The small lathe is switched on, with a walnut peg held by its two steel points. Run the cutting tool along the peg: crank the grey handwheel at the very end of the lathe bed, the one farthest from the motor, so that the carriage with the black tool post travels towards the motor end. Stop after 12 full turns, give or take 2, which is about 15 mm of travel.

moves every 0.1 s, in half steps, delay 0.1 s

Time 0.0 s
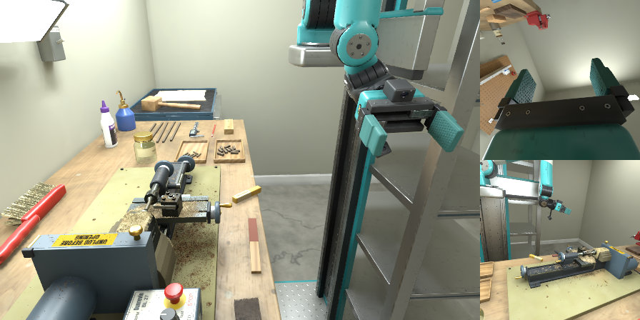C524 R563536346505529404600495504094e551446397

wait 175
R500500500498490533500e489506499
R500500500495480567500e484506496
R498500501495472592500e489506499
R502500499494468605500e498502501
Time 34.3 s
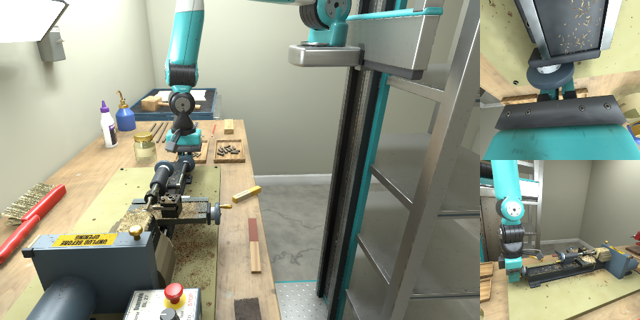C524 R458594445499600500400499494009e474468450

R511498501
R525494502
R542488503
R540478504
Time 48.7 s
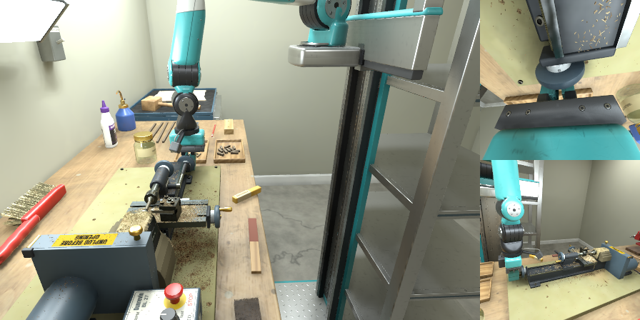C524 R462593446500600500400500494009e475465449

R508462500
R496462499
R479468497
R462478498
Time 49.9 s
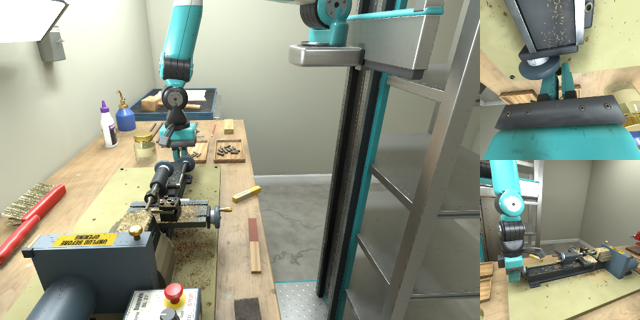C524 R455591445500600500400500493009e474466451

R500506500
hold
hold
hold
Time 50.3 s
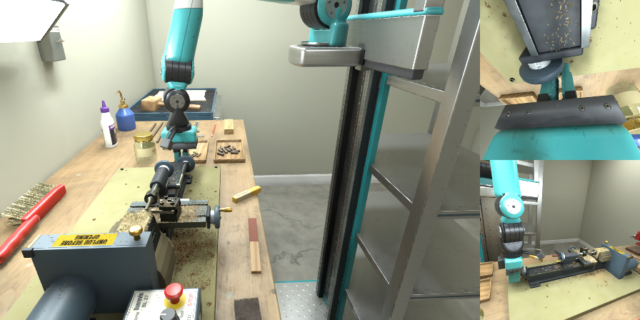C524 R455592445500600500400500493009e474466451

hold
hold
hold
hold
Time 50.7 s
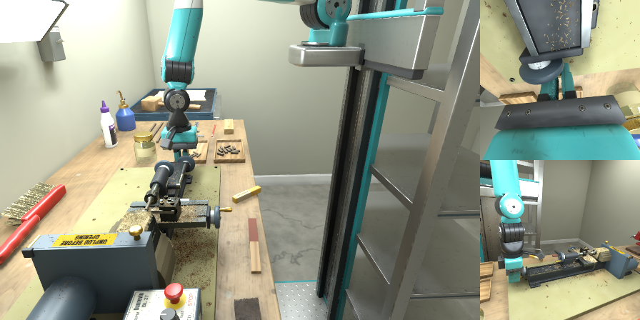C524 R455592445500600500400500493009e474466451

hold
hold
hold
hold
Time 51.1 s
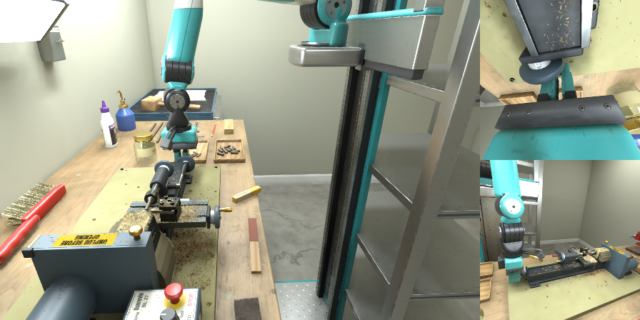C524 R455592445500600500400500493009e474466451

hold
hold
hold
hold
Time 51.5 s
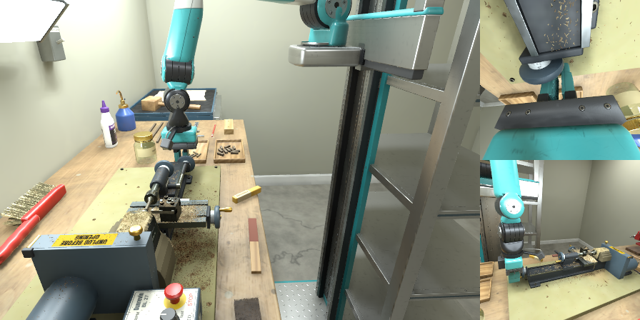C524 R455592445500600500400500493009e474466451

hold
hold
R498504501500500500521
hold
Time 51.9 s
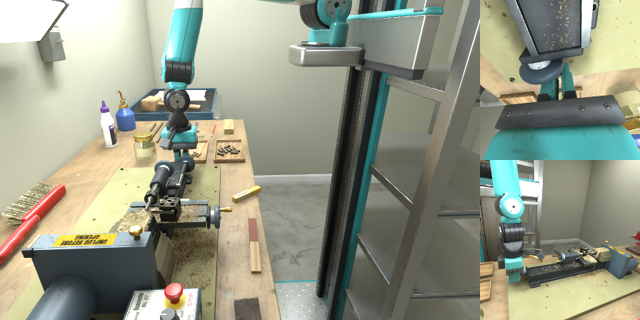C524 R455592445500600500400500493009e474466451

R500502500
hold
R500490500
R500474500
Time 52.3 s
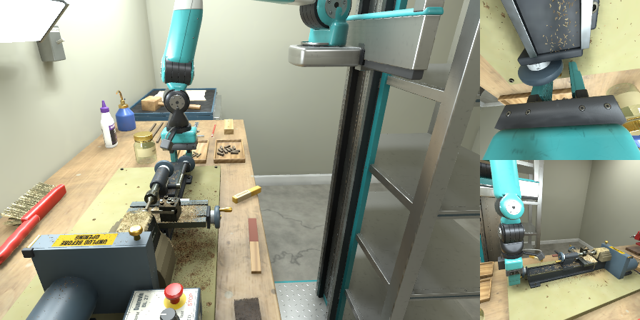C524 R455592445500600500400500493030e474466451

R500456500501500504511
R504446499501500510500
R508434498498500517526
R518422499497500521500
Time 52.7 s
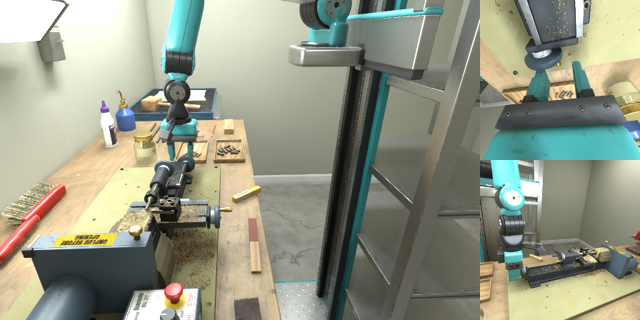C524 R455583445495600500400495493052e477456451

R529416499498500523515
R536418497500500525500
R539426498500500523513
R543432497499500521500
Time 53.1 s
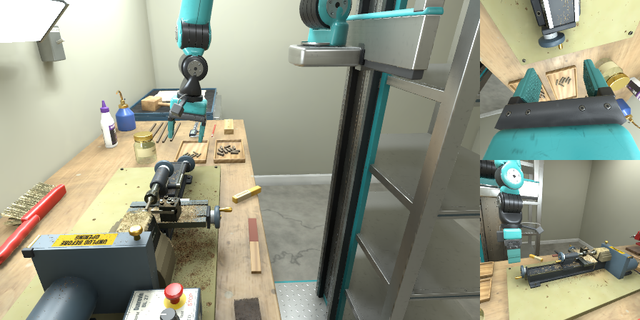C524 R460568445481598499402480493073e484443449

R539446498498500517508
R534456497500500515500
R522472498499500511500
R510488499
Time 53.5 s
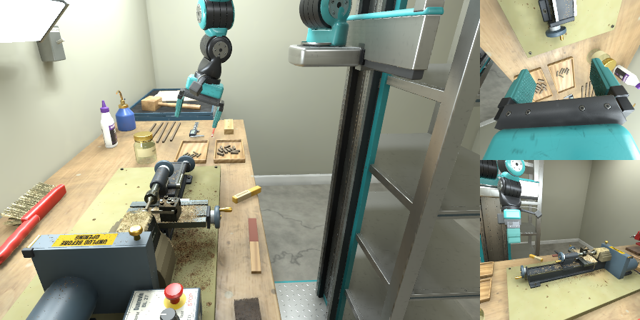C524 R469555444467594498406467494094e494430446

hold
R500500500
hold
hold
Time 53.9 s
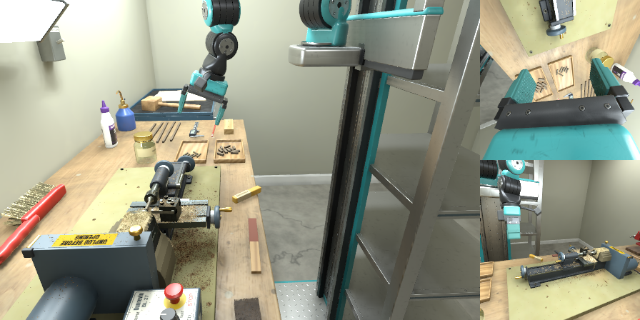C524 R469555444466594497406465494094e494430446

hold
hold
hold
hold
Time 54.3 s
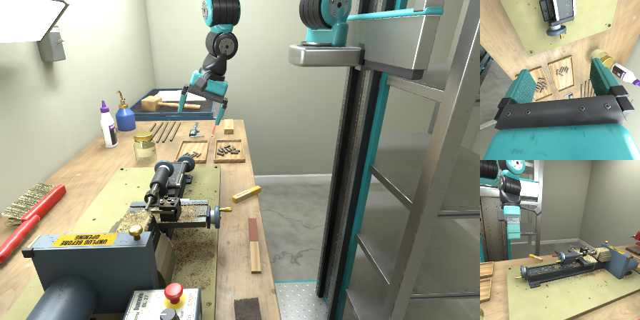C524 R470555444466594497406466494094e494430446

hold
hold
hold
hold
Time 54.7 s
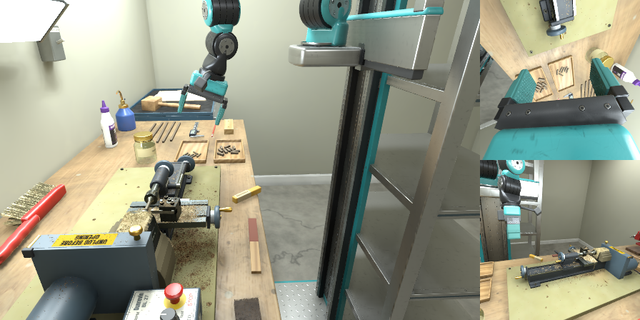C524 R469555444466594497406466494094e494430446

hold
hold
hold
hold
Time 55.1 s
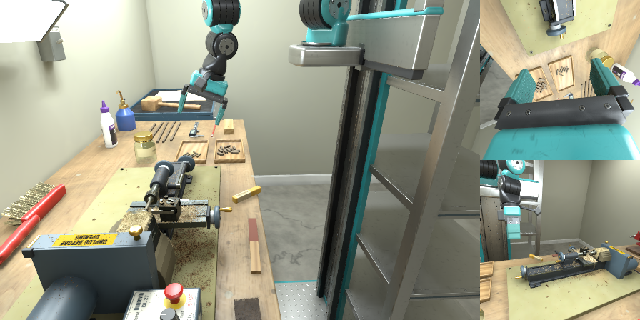C524 R469555444466594497406466494094e494430446

hold
hold
hold
hold
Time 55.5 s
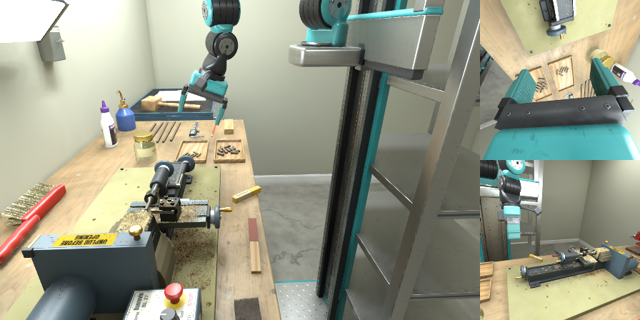C524 R469555444466594497406466494094e494430446

done
